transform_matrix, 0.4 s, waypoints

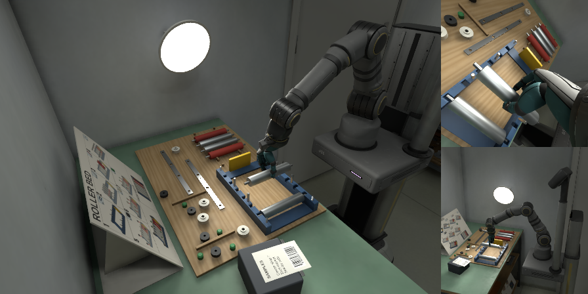R 482 28 110, 0 37 -93, 0 -93 -37, 14, tips 13 21 104, 14 57 105, 6 38 53. Base. Camera 902 542 647, -37 -74 -55, -88 47 -4
matrix: 1.000 0.001 -0.003 0.482 0.002 -0.929 0.371 0.028 -0.002 -0.371 -0.929 0.110; gripper: 0.014; thumb: 0.013 0.021 0.104; index: 0.014 0.057 0.105; middle: 0.006 0.038 0.053
base: 0.000 0.000 0.000

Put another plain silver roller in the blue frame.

matrix: 1.000 0.001 -0.008 0.482 0.005 -0.894 0.448 0.059 -0.006 -0.448 -0.894 0.059; gripper: 0.000; thumb: 0.015 0.043 0.097; index: 0.016 0.035 0.097
